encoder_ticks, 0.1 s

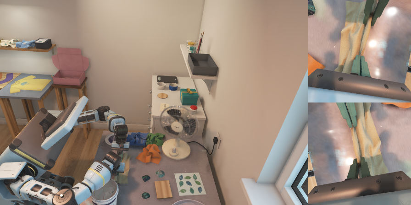R joints 141 28 -90 90 -72 76 -28, 585 -50 28, 0 35 -94, 100 0 0, 10. L joints 135 29 -82 90 -77 82 -29, 588 65 28, 0 -35 -94, -100 1 0, 2. Torso joints 164. Base. Camera 786 -988 1129, 0 86 -52, 100 3 6
3647,2364,1026,3073,1223,2915,1727,10,3585,2381,1114,3073,1171,2979,1720,2,164,0,0,2048

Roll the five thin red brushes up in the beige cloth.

3646,2363,1026,3070,1224,2916,1725,7,3583,2380,1114,3073,1171,2978,1720,5,164,0,0,2048
